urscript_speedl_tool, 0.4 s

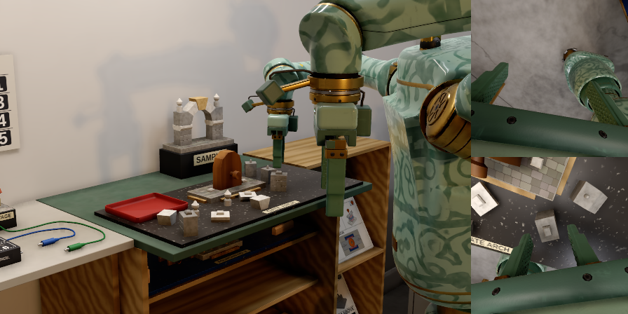R 107 383 1581, -1 100 0, 18 0 98, 50. L 124 239 808, 0 100 0, 8 0 100, 110. Base. Camera 468, 0 23 97, 100 0 0

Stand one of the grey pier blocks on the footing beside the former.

speedl(in_tool([-0.006, -0.006, 0.086, 0.00, 0.01, -0.03]), a=5) # right
rq_move(139) # right
speedl(in_tool([0.000, 0.000, 0.000, 0.00, 0.00, 0.00]), a=5) # left
rq_move(0) # left
set_base([0.000, 0.000, 0.000])
